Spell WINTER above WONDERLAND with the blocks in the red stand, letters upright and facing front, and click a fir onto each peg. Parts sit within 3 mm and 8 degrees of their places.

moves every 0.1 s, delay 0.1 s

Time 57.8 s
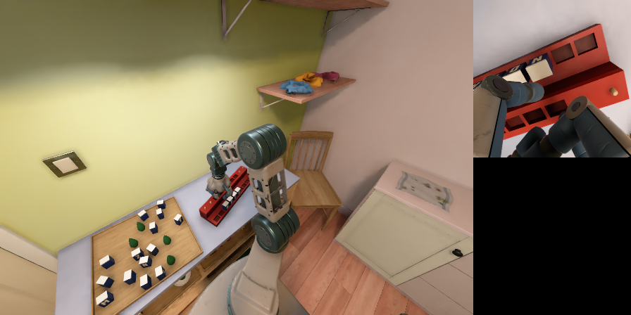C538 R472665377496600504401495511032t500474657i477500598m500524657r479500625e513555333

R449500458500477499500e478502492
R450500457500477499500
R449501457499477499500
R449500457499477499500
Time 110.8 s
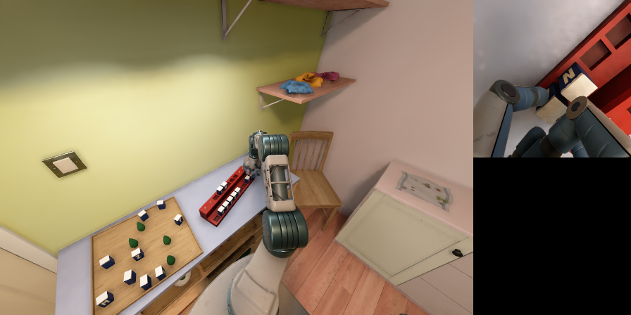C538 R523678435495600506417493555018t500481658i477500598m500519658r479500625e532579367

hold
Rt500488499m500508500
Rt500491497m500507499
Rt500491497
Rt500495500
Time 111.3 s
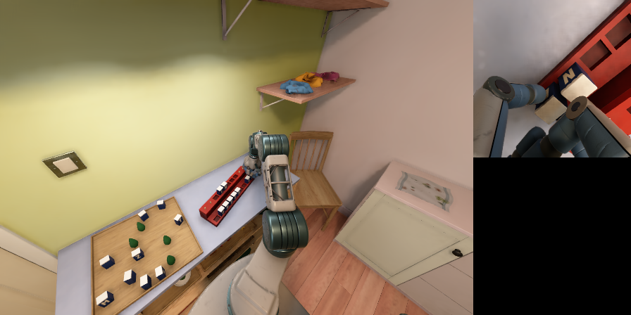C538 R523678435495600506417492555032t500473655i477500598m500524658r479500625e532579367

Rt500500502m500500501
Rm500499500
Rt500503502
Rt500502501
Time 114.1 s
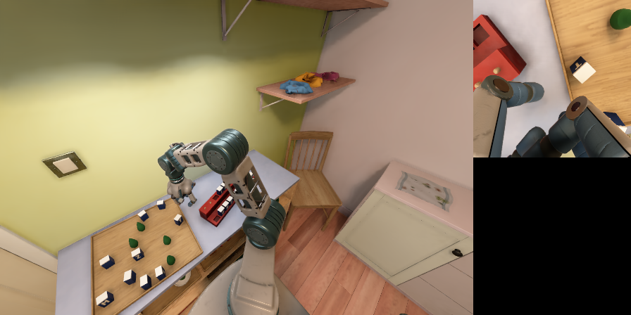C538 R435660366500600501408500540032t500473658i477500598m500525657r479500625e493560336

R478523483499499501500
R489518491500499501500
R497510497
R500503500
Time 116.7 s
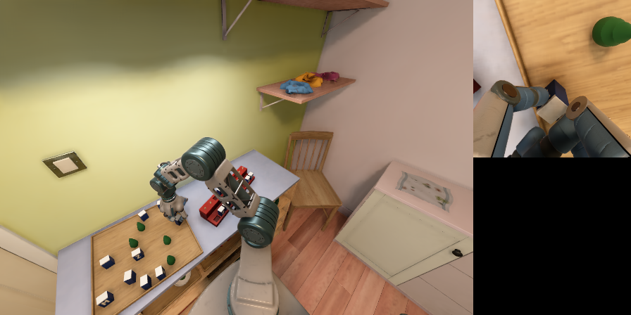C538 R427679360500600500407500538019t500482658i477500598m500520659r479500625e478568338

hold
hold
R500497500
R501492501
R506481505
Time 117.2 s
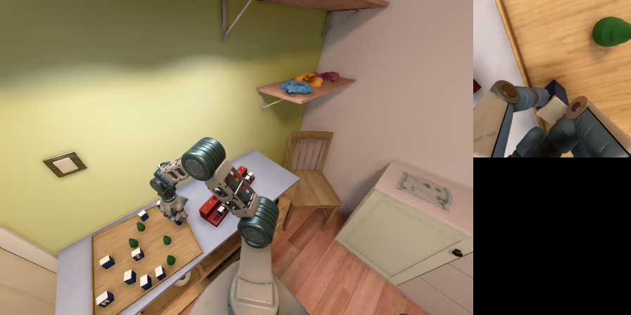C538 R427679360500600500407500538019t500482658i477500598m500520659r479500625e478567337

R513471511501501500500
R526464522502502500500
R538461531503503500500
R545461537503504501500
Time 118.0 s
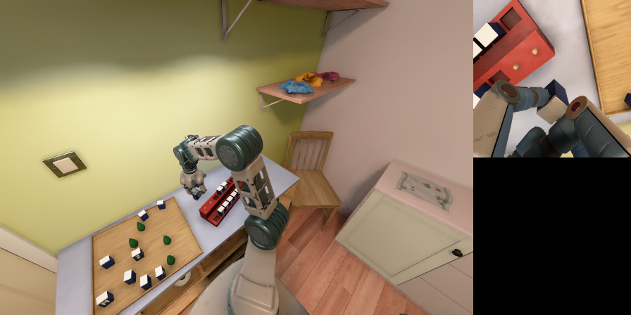C538 R452652381498600506410496544019t500482658i477500598m500520659r479500625e504557335

R548492539503504501500
R547498539503504501500
R545499538504504501500
R541500534504504500500
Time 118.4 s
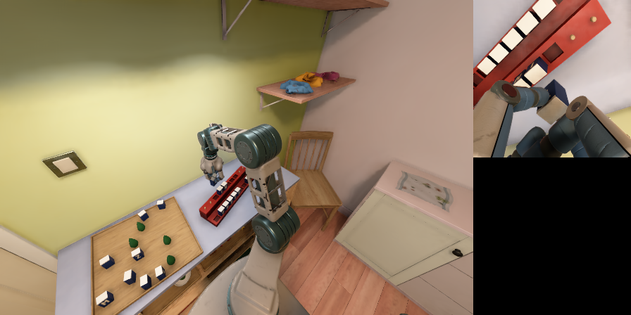C538 R475647400497599511414492550019t500482658i477500598m500520659r479500625e516557338

R534501528503503500500
R522506520502502500500
R513512511
R506515504
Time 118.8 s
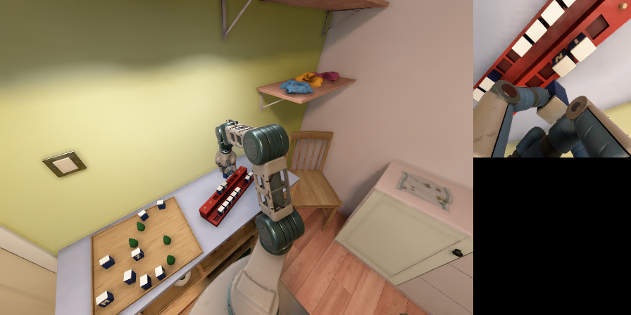C538 R486648410497599514416490553019t500482658i477500598m500520659r479500625e519558341

R501513501
R500508500
hold
hold
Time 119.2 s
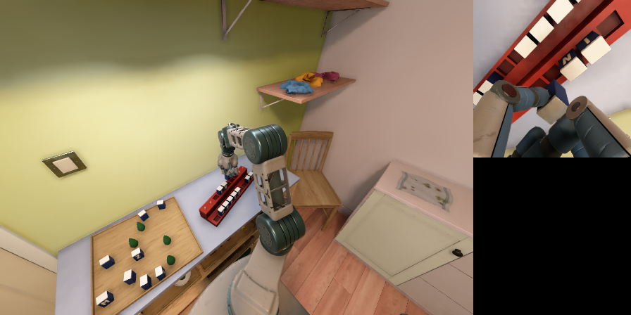C538 R488653411497599515416490553019t500482658i477500598m500520659r479500625e519559343

hold
R499505499501500501500
R500511499501500502500
R501516500501500502500
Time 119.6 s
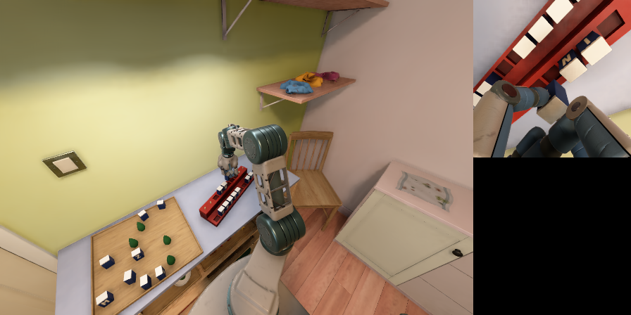C538 R488655411496599516416488553019t500482658i477500598m500520659r479500625e519559343

R500517501
R500516500
R500513499
R501509498
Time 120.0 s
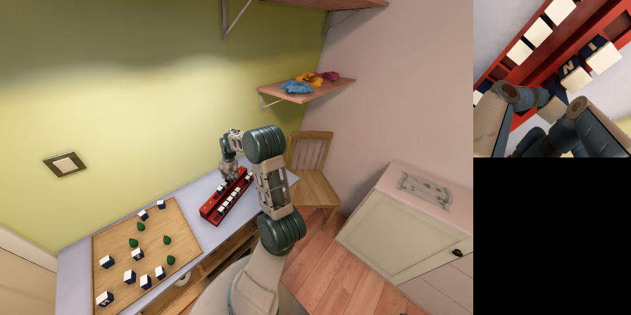C538 R488661411495599516416487553019t500482658i477500598m500520659r479500625e519560345

R501506497
R501505496
R500505496
R500504498499500500500
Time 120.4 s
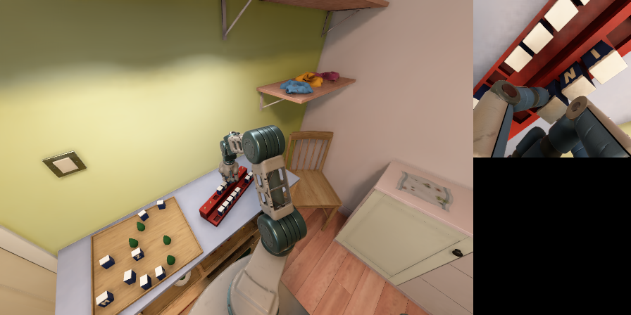C538 R488664410495599516416487553019t500482658i477500598m500520659r479500625e519561345

R500504501497500500500
R499505504492501499500
R499504507489501498500
R499503505492500498500
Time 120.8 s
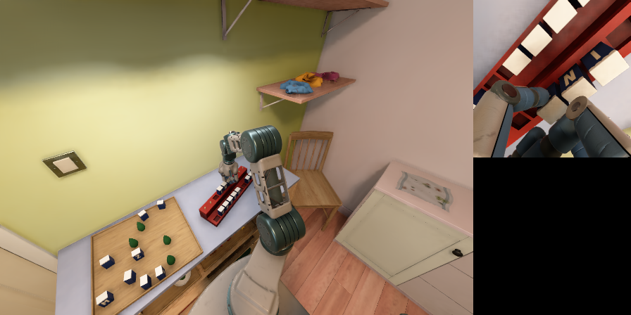C538 R488666411496600509417492555019t500482658i477500598m500520658r479500625e517562348

hold
hold
Rt500490500m500503500
Rt500490498m500505500
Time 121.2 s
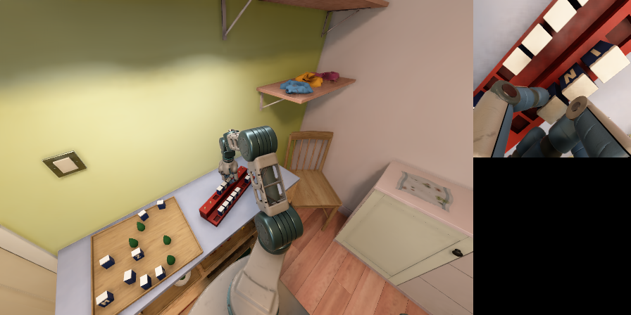C538 R488667411497600504416496555019t500482658i477500598m500520658r479500625e516565352

Rt500491497m500507500
Rt500494499m500504500
Rt500499501m500501500
Rt500502502m500499499
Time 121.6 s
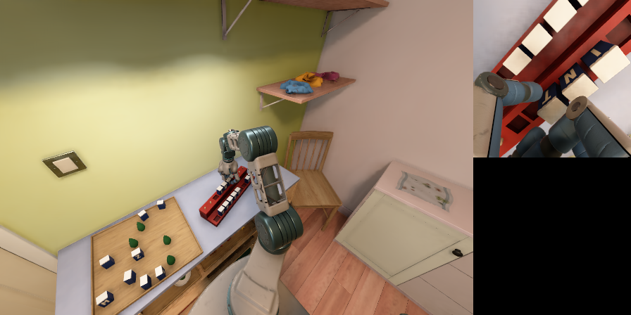C538 R488667411497600504416496555035t500471655i477500598m500525658r479500625e516565352

hold
Rt500502501
hold
hold
R500496500
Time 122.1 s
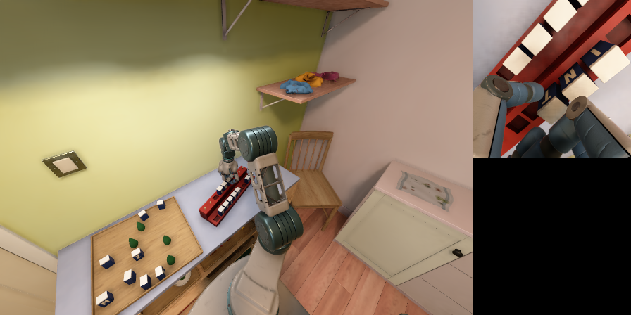C538 R488667411497600504416495555031t500473657i477500598m500524657r479500625e516565352

R499492500
R498483498500501500500
R496478493500504500500e505493487
R489480481501511501500
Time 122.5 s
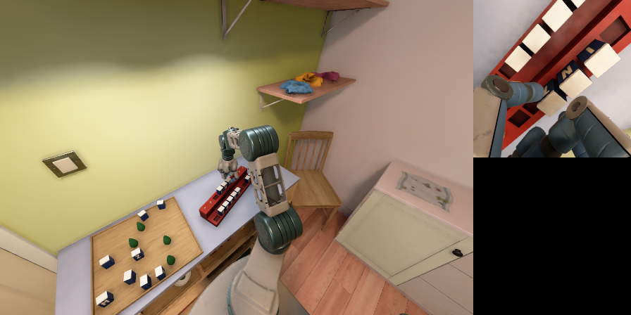C538 R487662411497600504417495556031t500474658i477500598m500524657r479500625e516563351

R481486467502518502500
R472493455503525502500
R468498448503529502500
R468500445502530503500
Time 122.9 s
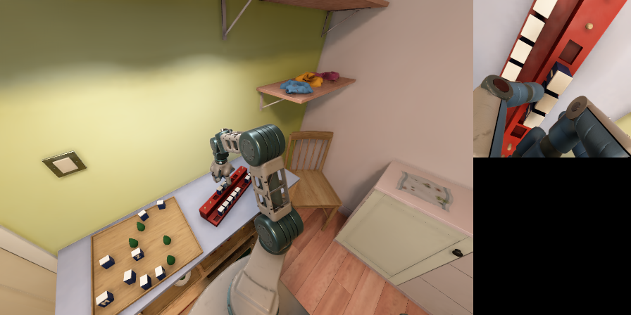C538 R478657396497600509437491577031t500474658i477500598m500524657r479500625e517558340

R468500445502530504500
R468500446502530505500
R467500446502530505500
R467500446502530505500
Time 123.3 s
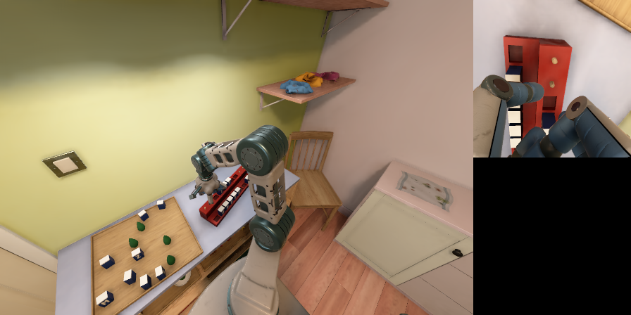C538 R465657373496599515476484596031t500474658i477500598m500524657r479500625e515553327

R467500446502530506500
R468500445501530507500
R468500446501530507500
R468501446502530507500
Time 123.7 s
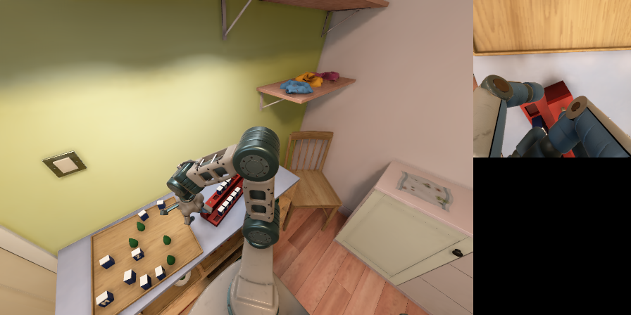C538 R451657350495598520521481596031t500474658i477500598m500524657r479500625e512551322

R467501446502530507500e473504489
R467500445502530508500
R469500445501530509500
R467500446501529509500
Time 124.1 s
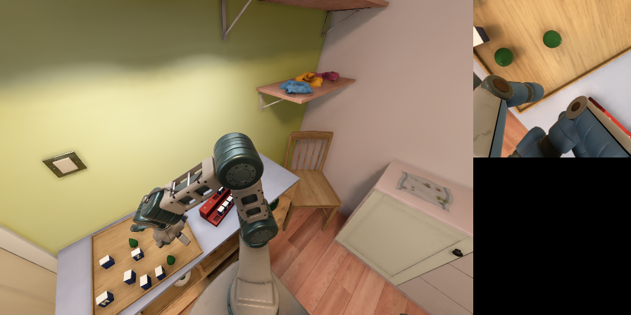C538 R437657327494596527561482577031t500474658i477500598m500524657r479500625e500553317

R467501446502529509500
R468504446502528510500
R469509448502527510500
R474518458501523509500e470524468
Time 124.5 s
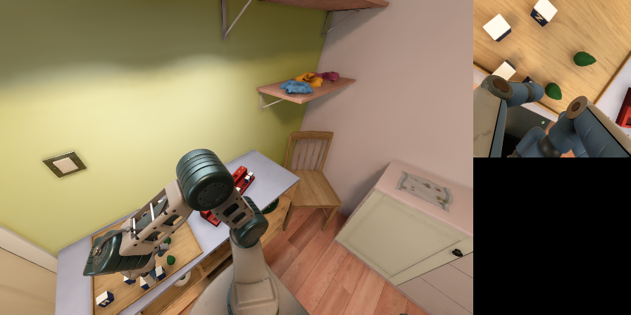C538 R423658304493595532589491545031t500474658i477500598m500524657r479500625e484556307

R480526467501518507500e485539468
R488526479500512505500e495543474
R494520488500506503500e501531484
R497512495500502502500e502514493
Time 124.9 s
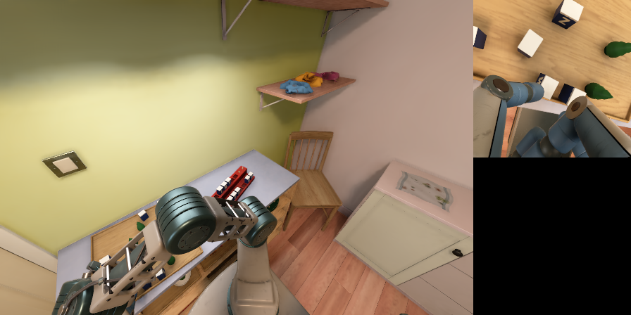C538 R416668291494593535598499522031t500474658i477500598m500524657r479500625e475573293

Re502504498
hold
hold
hold
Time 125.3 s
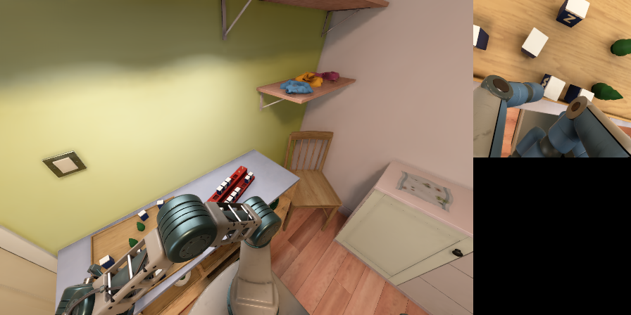C538 R415669290493593535598500521031t500474658i477500598m500524657r479500625e476574292

hold
Rt500504500m500498500
hold
hold
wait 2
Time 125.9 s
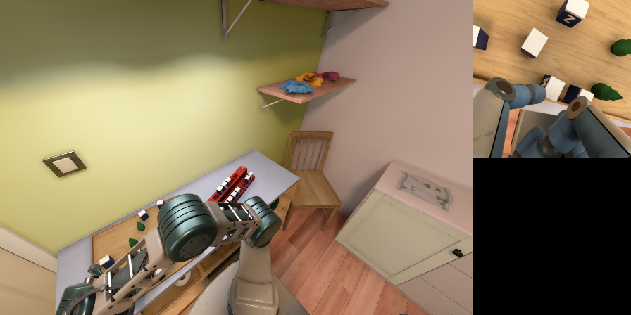C538 R415669291493593535598500521026t500477658i477500598m500522657r479500625e476574292

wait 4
R499493502498499499500
R498487504494496498500
R498488507488491495500
R497494510483487493500
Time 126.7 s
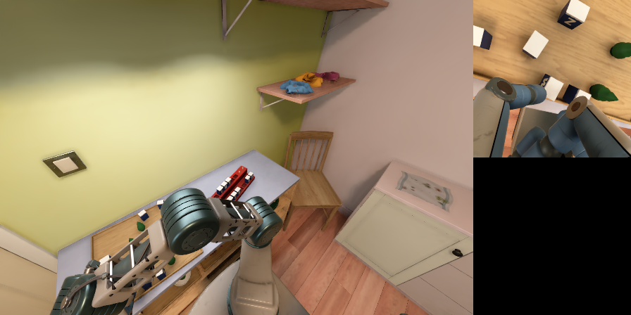C538 R415666291493595529597499526026t500478658i477500598m500522657r479500625e477572294

R496508512481486493500
R497522511482486494500
R499530507487490496500
R499530504492495499500
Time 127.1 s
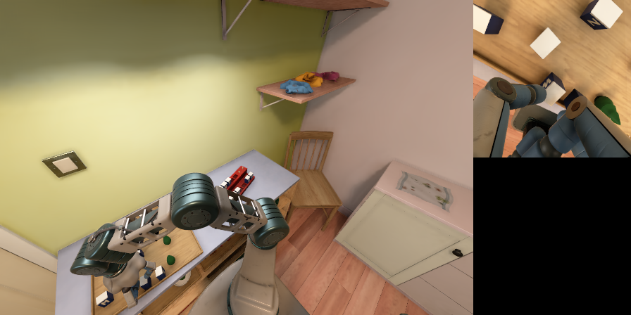C538 R414671295500600505590498544026t500478658i477500598m500522657r479500625e477572305

R500522502496498500500
R501512501498499500500
R500505500
hold
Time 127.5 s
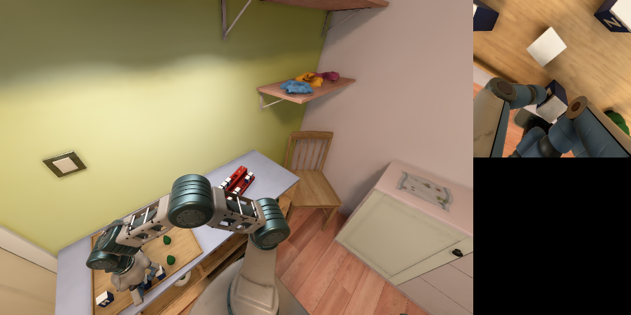C538 R414679296500600500588500547026t500478658i477500598m500522657r479500625e474576308

hold
hold
Rt500505500m500496500
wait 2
Rt500503499m500495500
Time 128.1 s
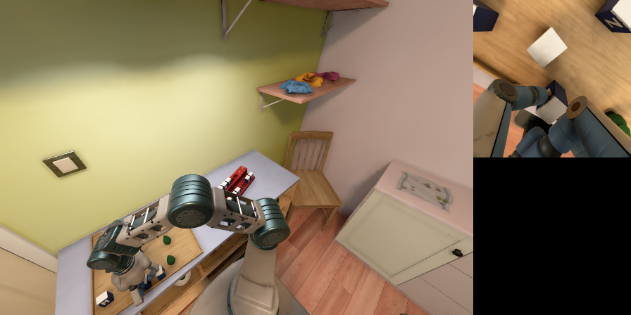C538 R414679296500600499588500547021t500481658i477500598m500521658r479500625e474576308

Rt500504499m500493499
Rt500506498m500490498
Rt500507498m500489496
Rt500508497m500488495
Rt500509496m500489495
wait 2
R500497500
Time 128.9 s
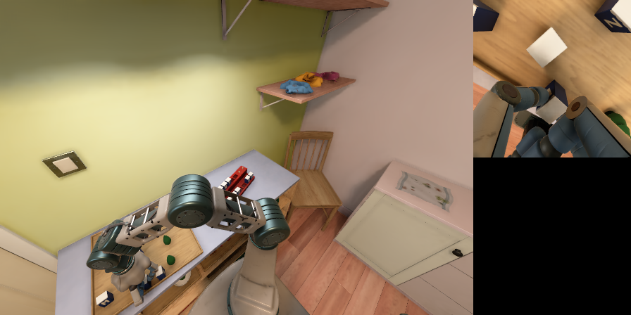C538 R414679296500600500588500547019t500482658i477500598m500519659r479500625e474576308

R500491500
R501480500
R503469502500498500500
R509463510501490500500e521484504
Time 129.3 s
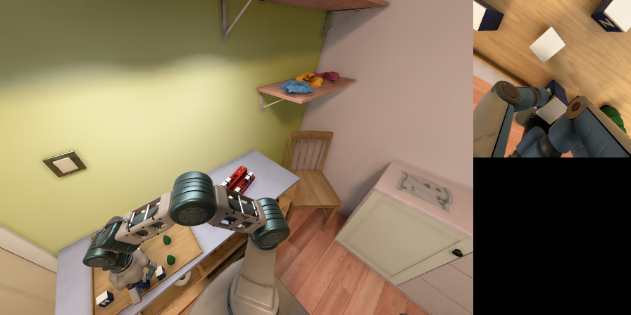C538 R414673296500600499588500547019t500482658i477500598m500520659r479500625e475574309

R519461521502481500500
R531463533502471500500
R539469542503462499500
R544480547503458498500
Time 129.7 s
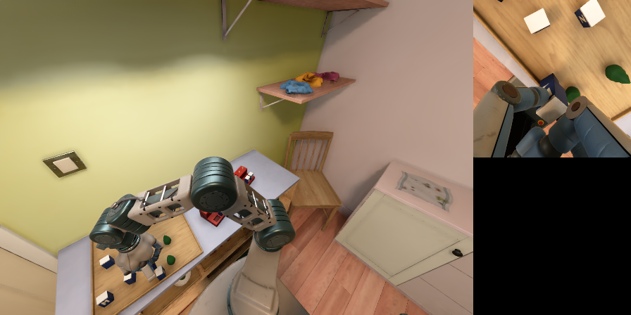C538 R424658306499600502568499573019t500482658i477500598m500520659r479500625e488565312

R545491548503456498500
R545497549504456497500
R545500548504456497500
R544500548504457496500
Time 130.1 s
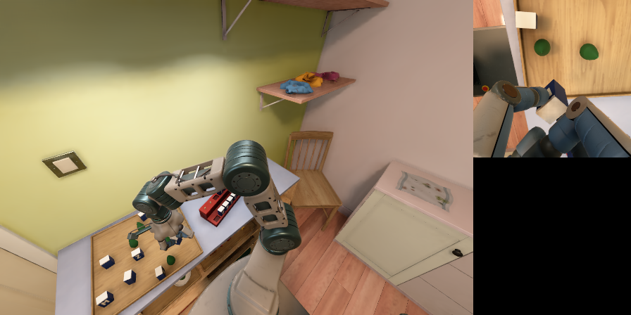C538 R445654329499600507503493600019t500482658i477500598m500520659r479500625e509556317

R544500548504457496500
R544500548504456496500
R544501547504457495500
R540501543504461495500
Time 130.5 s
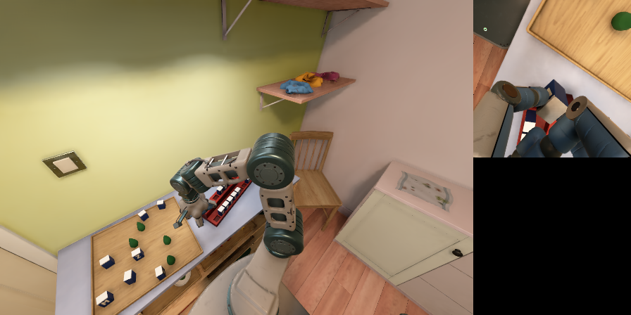C538 R461654347498599510449490586019t500482658i477500598m500520659r479500625e519553318

R534503537504466495500
R524513526503476496500
R514523515502486498500
R505523507501494499500
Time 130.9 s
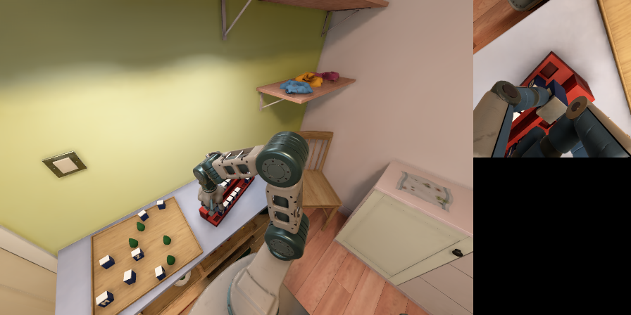C538 R475659361498599514417491555019t500482658i477500598m500520659r479500625e524553320

R501517502
R500509499
R500503499500500500500
hold
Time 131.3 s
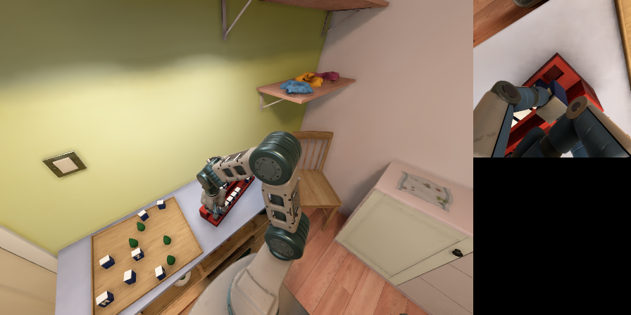C538 R475664362499599514416491553019t500482658i477500598m500520659r479500625e522554321

hold
R500505500501500501500
R500511500502500502500
R501516499
R500518499501500501500
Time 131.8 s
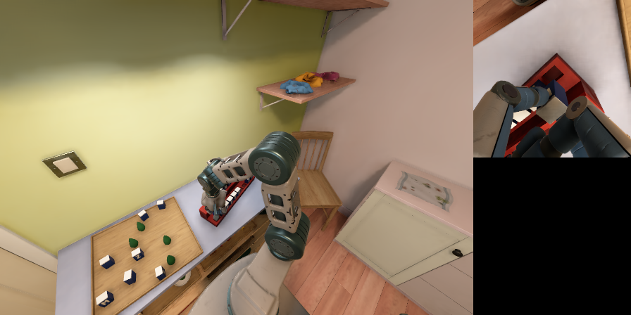C538 R475667362497599516416489553019t500482658i477500598m500520659r479500625e521554322

R500516500
R500512500
R501509498
R501506497
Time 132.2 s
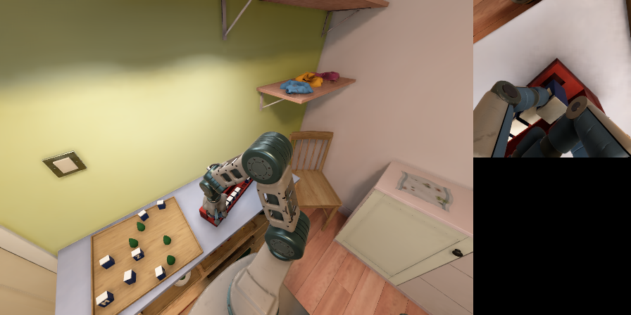C538 R475673362496599516416488553019t500482658i477500598m500520659r479500625e517556324

R500505496
R500505496
R500505498498500500500
R500504501496500500500
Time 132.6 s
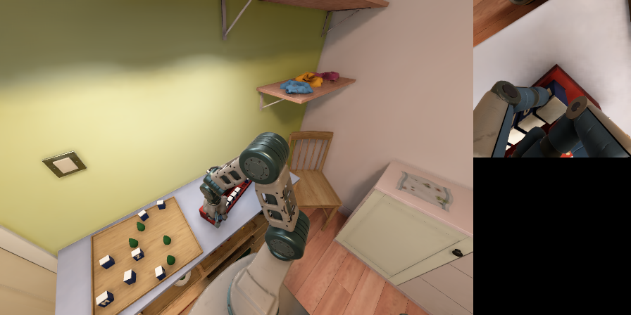C538 R475676360496599516416488553019t500482658i477500598m500520659r479500625e516556324

R500504505493500500500
R500504506492500500500
R500502505494500500500
Re502503502
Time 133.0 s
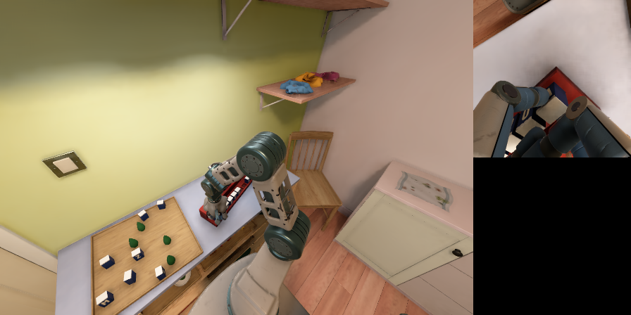C538 R475677362496600507416493554019t500482658i477500598m500520659r479500625e515558329

hold
hold
hold
Rt500490498m500504500
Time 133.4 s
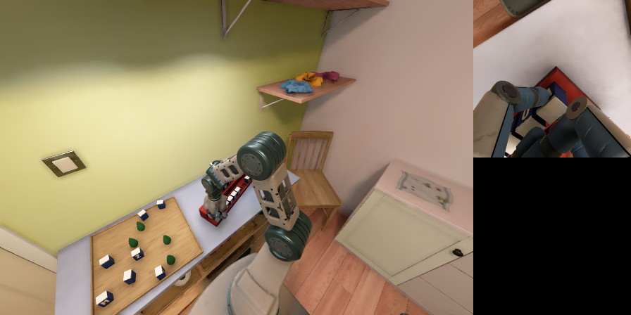C538 R475677362496600506416494554019t500482658i477500598m500520659r479500625e516558329

Rt500491498m500506500
Rt500491497m500507500
Rt500492500m500503500
Rt500498501m500500499
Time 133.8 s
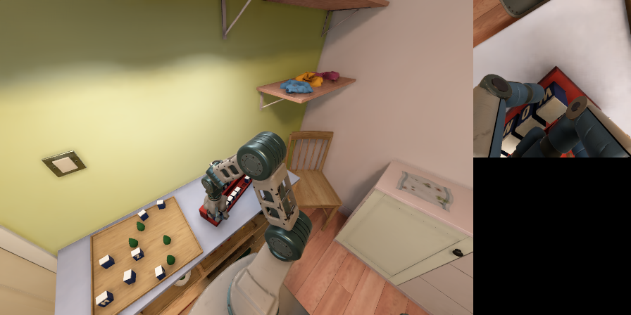C538 R475677362496600506416494554032t500473656i477500598m500524659r479500625e516558329

Rt500501502
Rt500504501m500499499
hold
Rm500500499
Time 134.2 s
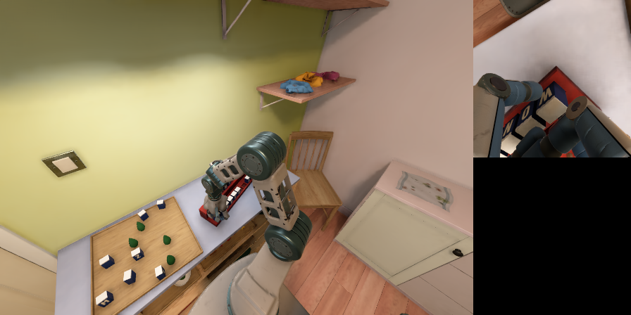C538 R475677362496600506416494554033t500472657i477500598m500524658r479500625e516558329

hold
hold
R500497500
R499491499500501500500
R492481493499507500500
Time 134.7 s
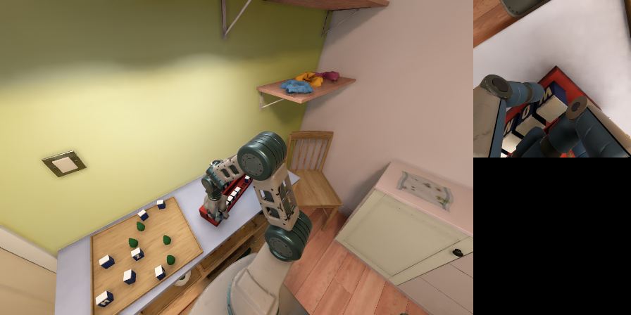C538 R475676362496600506416494554031t500474657i477500598m500524657r479500625e516558328

R482474486499514501500
R468476475499525501500
R456483466498534501500
R449492460497539501500
